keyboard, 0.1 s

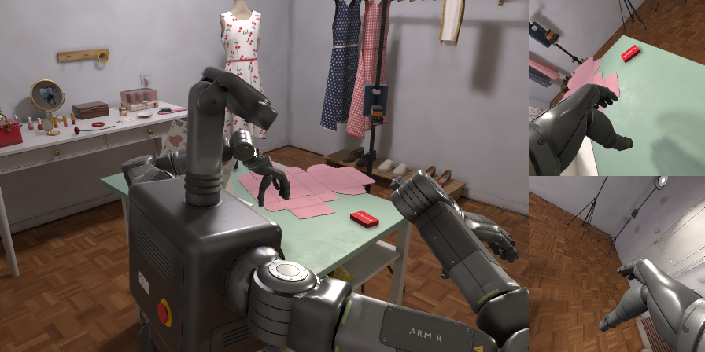R 401 472 730, 25 97 7, 93 -26 25, 96, tips 15 -12 123, 21 106 124, 4 106 125, -13 107 122, -28 104 102. L 29 594 1280, 0 100 -1, -82 0 -58, 81, tips 15 1 124, 21 -95 126, 4 -94 125, -12 -95 122, -27 -94 108. Base. Camera 1516, 0 37 93, 100 0 0

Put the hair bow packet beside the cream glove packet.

L> d21 w6
